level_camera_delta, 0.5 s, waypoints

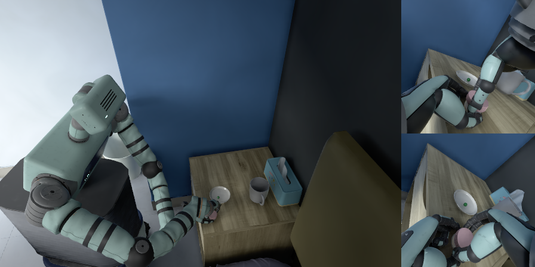R 18 1034 652, 0 100 -1, 65 0 76, 40, tips 15 14 104, 20 67 106, 5 66 105. L 15 1052 653, 96 29 -1, -1 0 -100, 19, tips 13 -16 104, 13 -59 106, 6 -37 53. Base. Camera 1546, -2 65 76, 100 3 0

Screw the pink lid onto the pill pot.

R501500499501499501493t498505499i500495499m500496499 L500500500500500500485t502488498i501510497m500500501 B500500500
